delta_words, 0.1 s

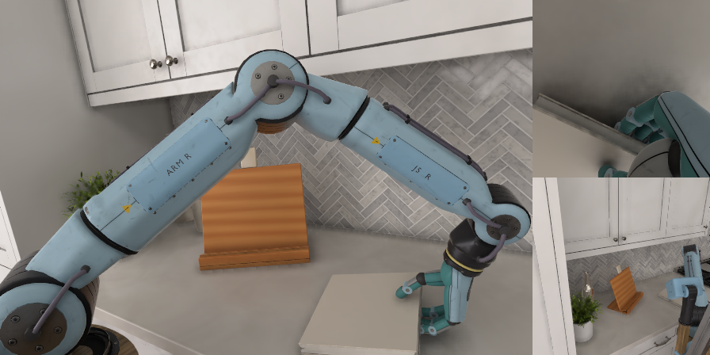R 221 410 584, -73 47 49, 39 88 -26, 20, tips 19 28 124, 24 64 126, 3 64 127, -14 65 123, -27 69 110. Camera 1362, -3 23 97, 99 11 0

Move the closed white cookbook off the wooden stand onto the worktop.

R left 1 down 3 away 1 tipnear 4 tipright 5t500500499i500500500m500501499r501500499l500499499
